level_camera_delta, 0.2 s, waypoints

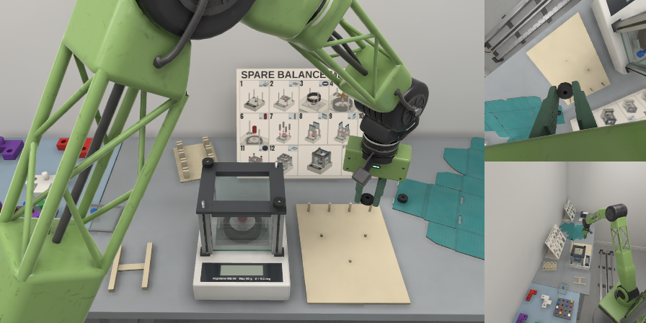R 240 617 616, 1 100 0, -95 1 32, 24. Base. Camera 814, -1 64 77, 100 1 0

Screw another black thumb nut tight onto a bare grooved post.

R472472499500467500491 B500500500
